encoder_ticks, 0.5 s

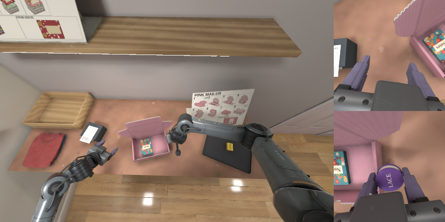R joints 47 32 -75 101 -72 -47 138, 436 -111 110, 26 5 -96, 8 -100 -3, 51. L joints -7 42 -8 116 -48 -40 34, 467 262 175, 58 -25 -77, -66 -71 -26, 76. Torso joints 742. Base. Camera 224 -18 878, 47 -13 -87, -27 -96 0
2585,2417,1197,3193,1230,1508,3619,51,1973,2527,1960,3371,1506,1591,2439,76,742,0,0,2048

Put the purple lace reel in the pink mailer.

2655,2196,1147,2927,1189,1573,3716,48,1973,2528,1961,3374,1503,1591,2442,76,741,0,0,2048
